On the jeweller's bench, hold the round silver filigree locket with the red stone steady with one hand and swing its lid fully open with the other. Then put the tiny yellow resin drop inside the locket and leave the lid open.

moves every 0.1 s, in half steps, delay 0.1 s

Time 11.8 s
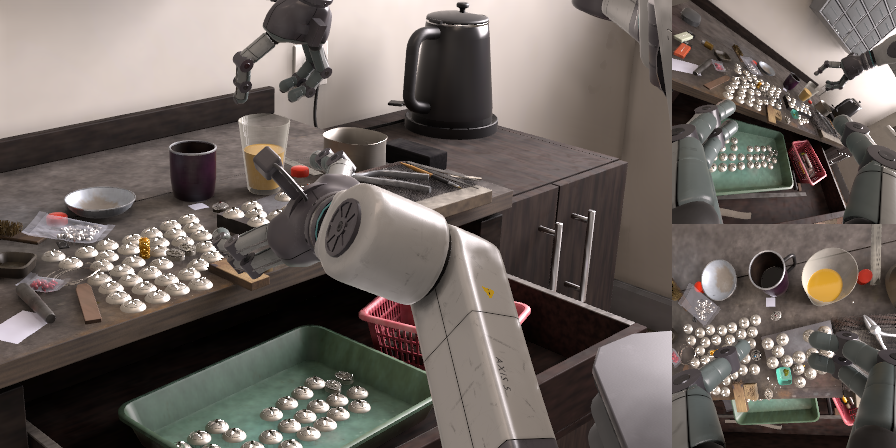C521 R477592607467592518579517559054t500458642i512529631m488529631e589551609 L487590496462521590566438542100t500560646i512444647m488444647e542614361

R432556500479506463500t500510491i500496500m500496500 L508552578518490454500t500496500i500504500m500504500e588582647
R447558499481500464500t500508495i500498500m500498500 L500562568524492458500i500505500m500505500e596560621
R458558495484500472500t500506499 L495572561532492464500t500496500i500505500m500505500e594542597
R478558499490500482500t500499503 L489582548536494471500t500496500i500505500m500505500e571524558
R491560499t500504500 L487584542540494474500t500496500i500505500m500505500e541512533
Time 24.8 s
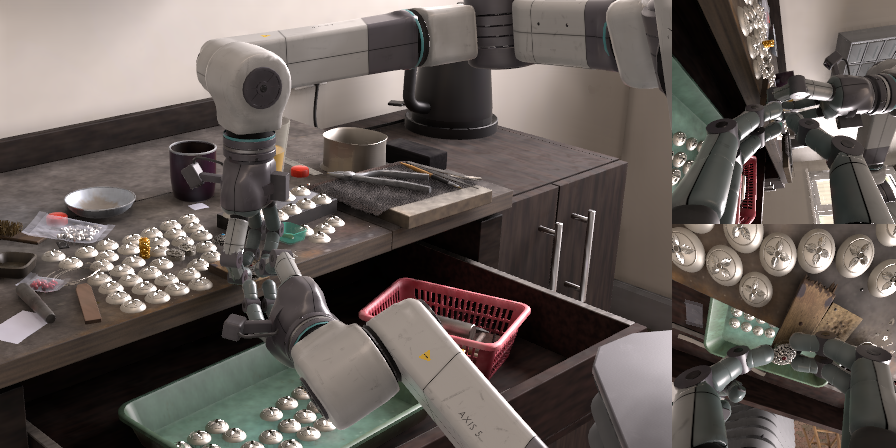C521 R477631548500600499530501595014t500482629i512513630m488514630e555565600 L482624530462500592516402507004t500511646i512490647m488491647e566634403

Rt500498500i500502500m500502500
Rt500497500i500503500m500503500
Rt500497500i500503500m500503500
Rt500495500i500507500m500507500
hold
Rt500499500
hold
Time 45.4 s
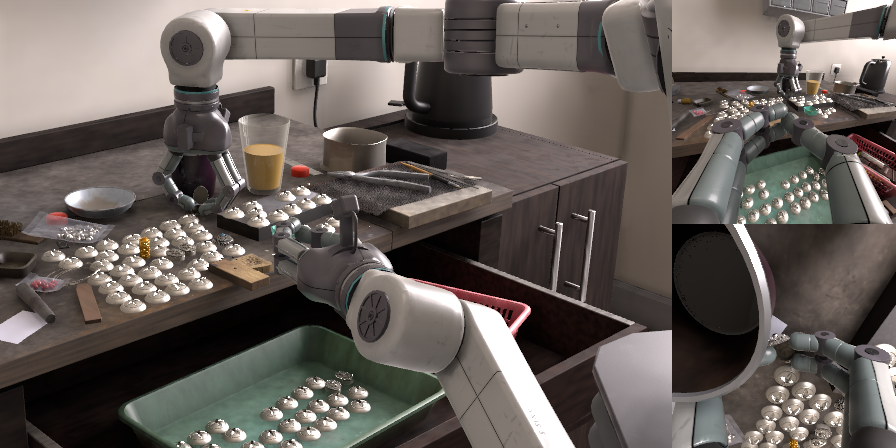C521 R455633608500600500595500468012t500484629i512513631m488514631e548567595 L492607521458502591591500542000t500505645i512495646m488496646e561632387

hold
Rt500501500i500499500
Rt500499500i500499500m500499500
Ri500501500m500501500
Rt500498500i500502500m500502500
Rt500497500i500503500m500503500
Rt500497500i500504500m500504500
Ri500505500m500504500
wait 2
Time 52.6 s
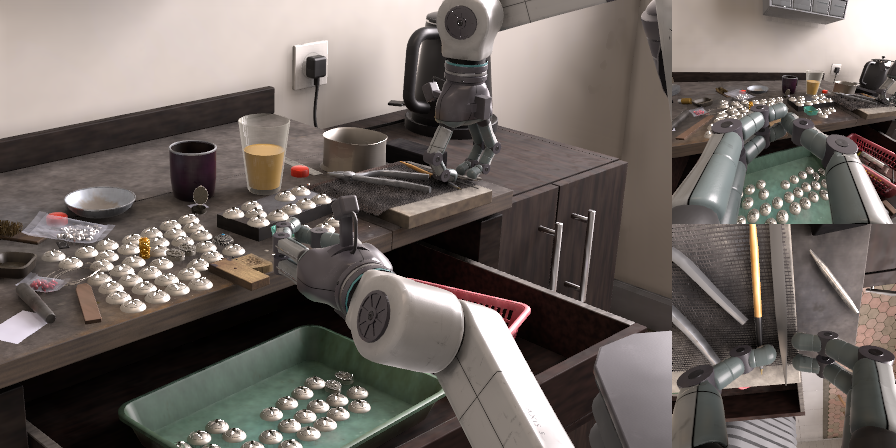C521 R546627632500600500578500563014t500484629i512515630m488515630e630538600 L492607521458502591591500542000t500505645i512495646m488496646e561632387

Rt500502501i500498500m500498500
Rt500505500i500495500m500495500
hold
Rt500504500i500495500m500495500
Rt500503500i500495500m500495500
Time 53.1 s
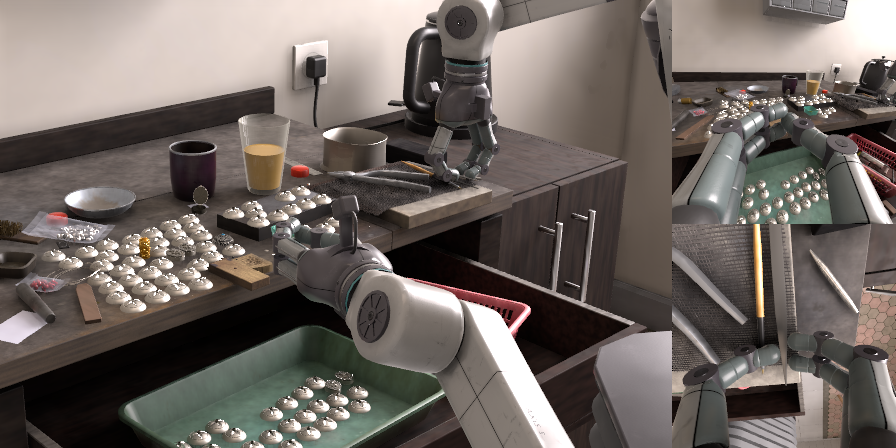C521 R546627632500600500578500563006t500488629i512511631m488511630e630538600 L492607521458502591591500542000t500505645i512495646m488496646e561632387

Rt500503500i500495500m500495500
Rt500499500i500499500m500500501
Rt500500499i500500499m500500499
Rt500501498i500499498m500500498
Rt500503498i500497498m500497498
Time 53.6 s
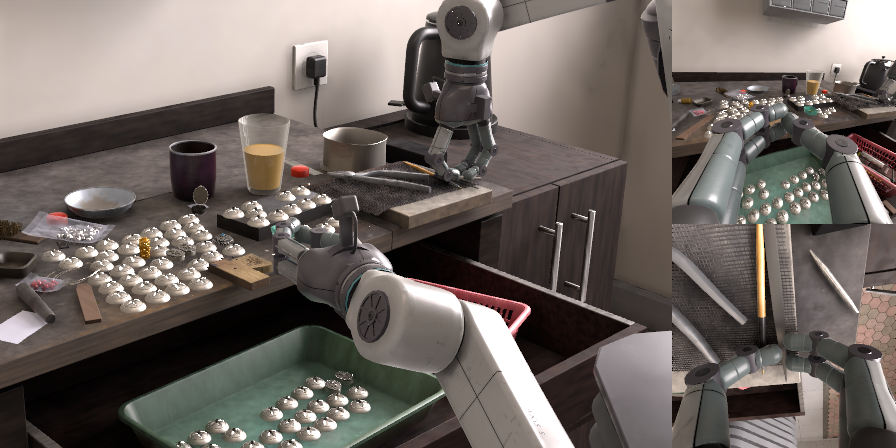C521 R546627632500600500578500563001t500490629i512508630m488508630e630538600 L492607521458502591591500542000t500505645i512495646m488496646e561632387

Rt500503499
Ri500498499m500498500
hold
hold
hold
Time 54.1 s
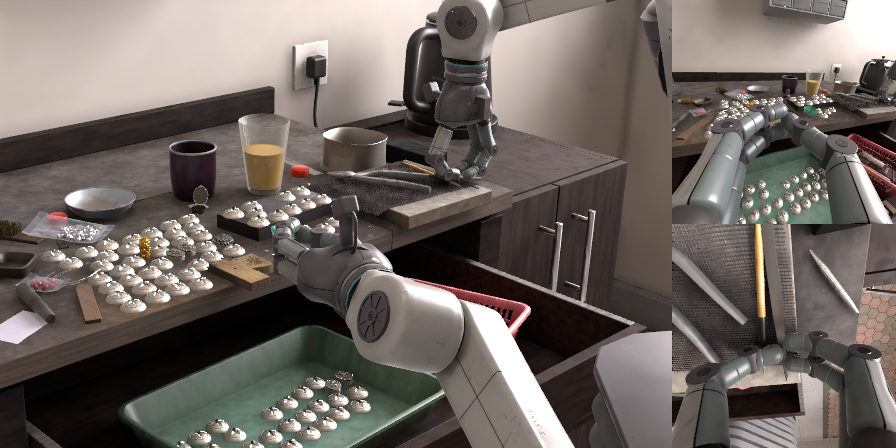C521 R546627632500600500578500563000t500491629i512507630m488507630e630538600 L492607521458502591591500542000t500505645i512495646m488496646e561632387

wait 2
R502490499
R502484499498502501500
R501478497498504501500
R499472496500508500500
R495468491500518500500
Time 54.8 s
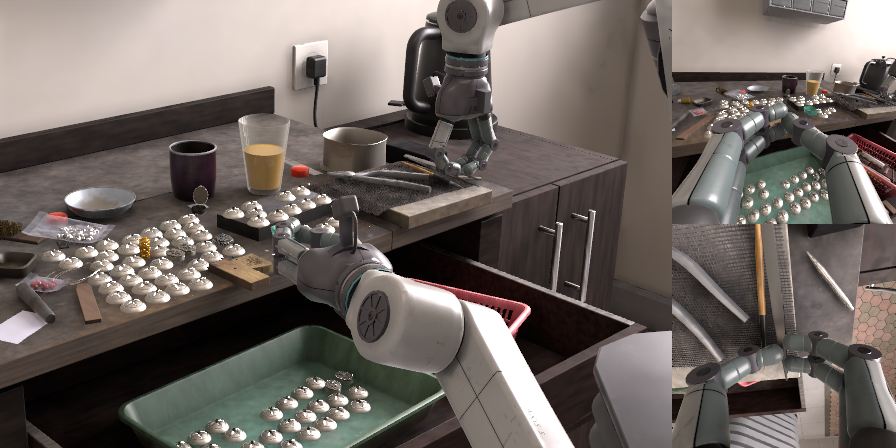C521 R546625632500600499579501561000t500491629i512507630m488507630e630537600 L492607521458502591591500542000t500505645i512495646m488496646e561632387

R489468487500532500500
R483474482500550500500
R480482479500564500500e486502507
R478488478500570500500e484504508
R478490478500574500500e482502508
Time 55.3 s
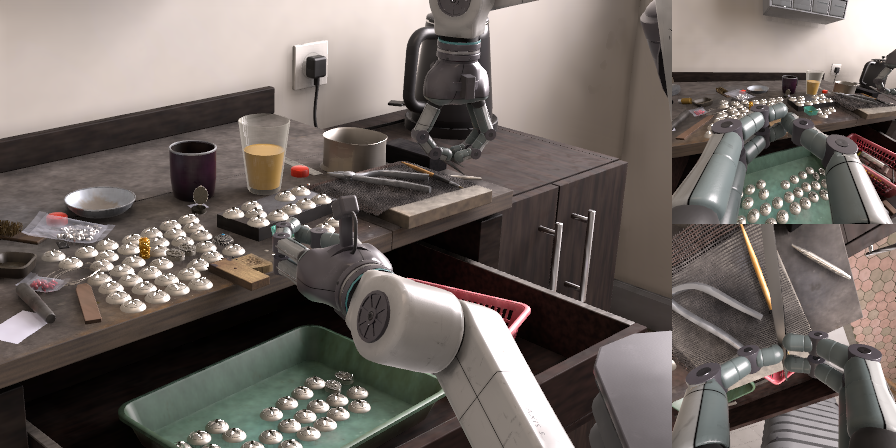C521 R542619628500600499597500526000t500491629i512507630m488507630e629536600 L492607521458502591591500542000t500505645i512495646m488496646e561632387

R478492478500574500500e480500509
R477492476500574500500e480500509
R477494476500572500500e478502510
R477494476500574500500e478502510
R478496478500574500500e478504510
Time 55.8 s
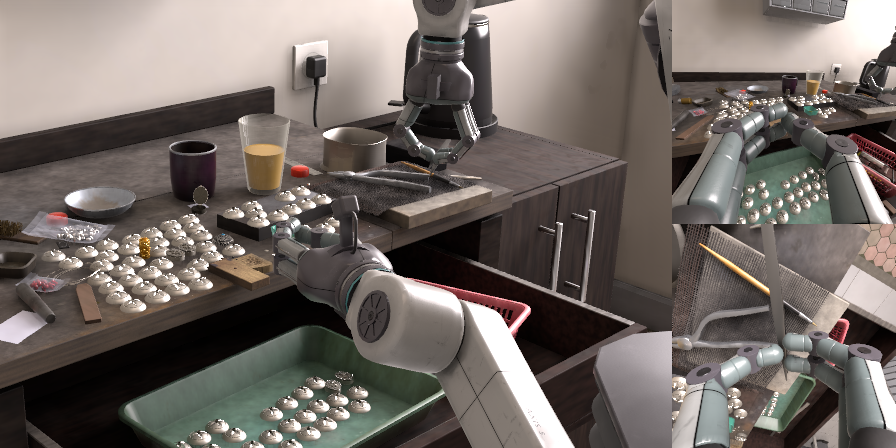C521 R536618623500600499592500462000t500491629i512507630m488507630e625536601 L492607521458502591591500542000t500505645i512495646m488496646e561632387

R477498476500576500500e476504510
R477500476500574500500e478508510
R477502476500574500500
R475504477500574500500
R475502477500574500500i500499501m500498499
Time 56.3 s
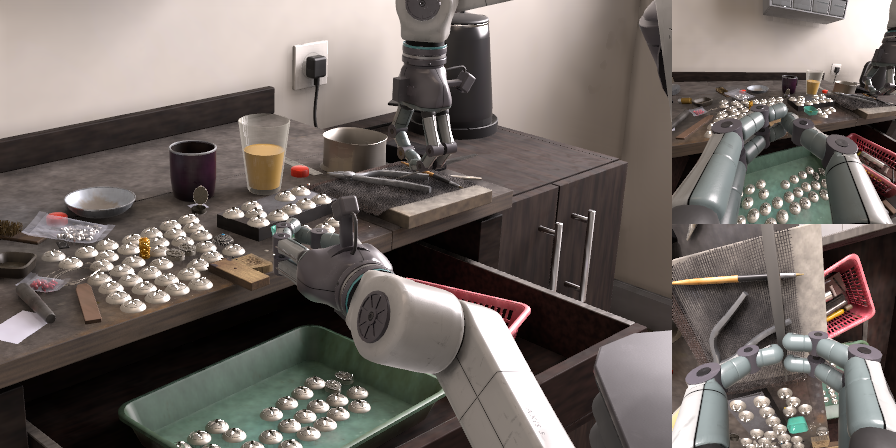C521 R529619617500600499549500413000t500491629i512507630m488507630e621536603 L492607521458502591591500542000t500505645i512495646m488496646e561632387

R476502474500574500500
R479502475500572500500
R480504477500568500500
R481508481500560500500e475516508
R487514486500548500500e477518508
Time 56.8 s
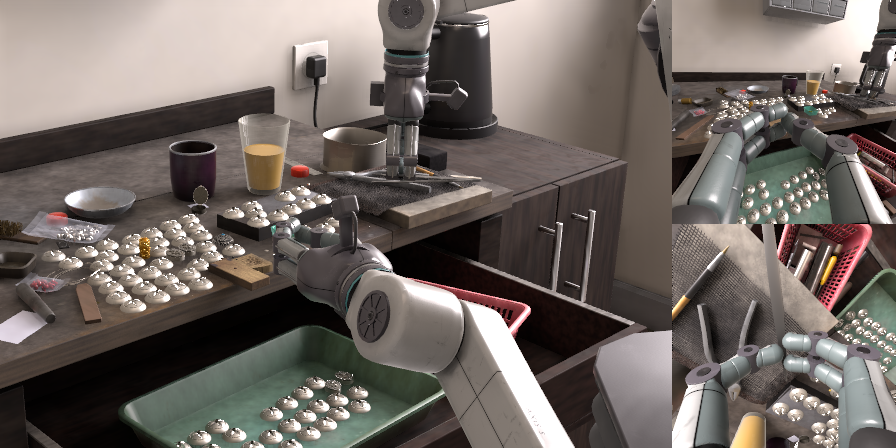C521 R523621612500600500489500401000t500491629i512507631m488507630e615537605 L492607521458502591591500542000t500505645i512495646m488496646e561632387

R493520492500532500500
R499518496500520500500t500503498i500498499
R503514497500510500500t500502499i500499500
R503506497500504500500
R501500497
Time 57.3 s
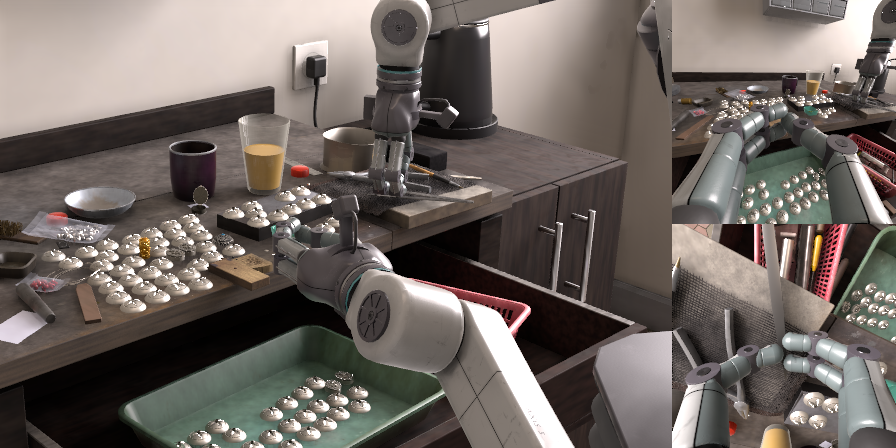C521 R522626611500600499467499406000t500491629i512507631m488507630e612539606 L492607521458502591591500542000t500505645i512495646m488496646e561632387

hold
hold
R506500498
R509504495
R507504496
R503502497
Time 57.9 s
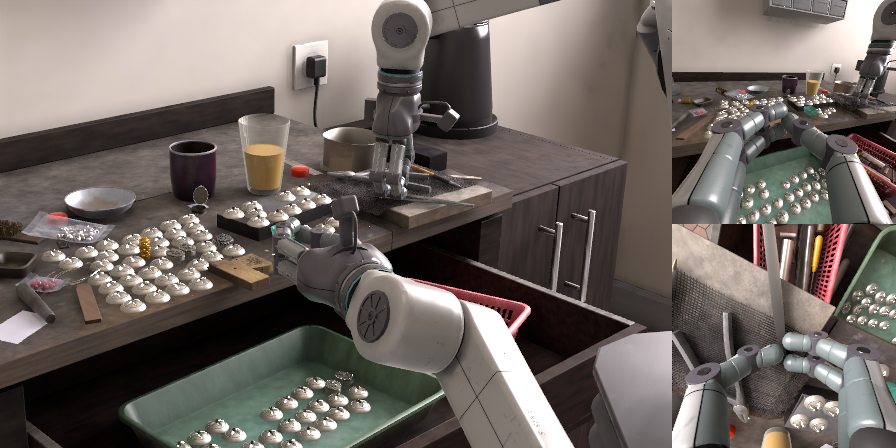C521 R522627610500600499467499406000t500491629i512507631m488507630e612539606 L492607521458502591591500542000t500505645i512495646m488496646e561632387

R502500499
hold
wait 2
Rt500501499m500499499
Rt500501500i500499500m500501500
Rt500499500i500501500
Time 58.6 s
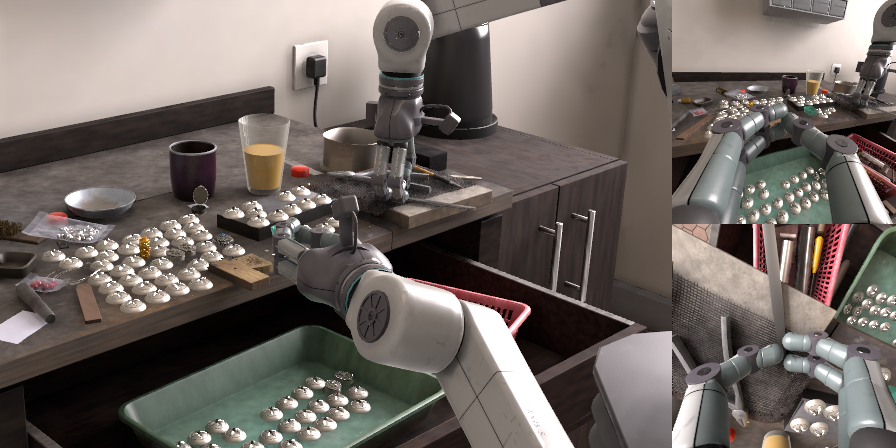C521 R522627610500600499467499406000t500491629i512507631m488507630e612539606 L492607521458502591591500542000t500505645i512495646m488496646e561632387

Rt500498500i500502500m500502500
Rt500497500i500503500m500503500
Rt500496500i500504500m500504500
Rt500493500i500508500m500507500
hold
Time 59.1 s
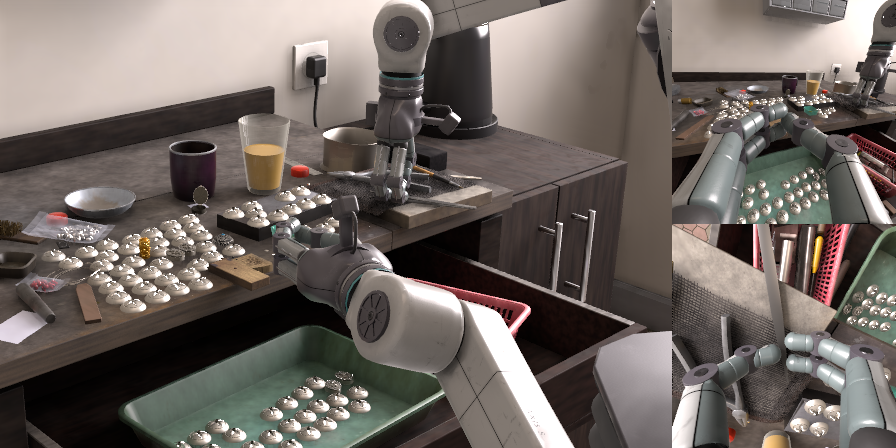C521 R522627610500600499467499406005t500488629i512510631m488510630e612539606 L492607521458502591591500542000t500505645i512495646m488496646e561632387

Rt500497500i500505500
Ri500502500
hold
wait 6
Re494488500
Re487476498
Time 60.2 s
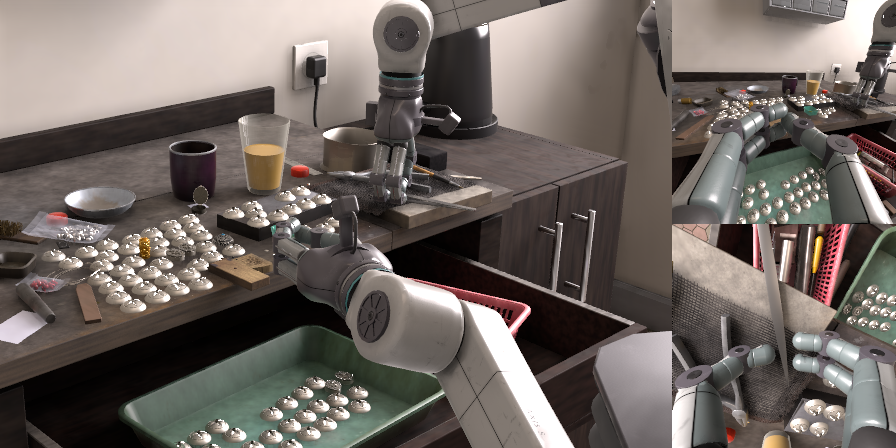C521 R522627610500600499467499406016t500483629i512516631m488516630e612539606 L492607521458502591591500542000t500505645i512495646m488496646e561632387

Re484470497
Re484470497
Re484470497
Re482470496
Re482472496
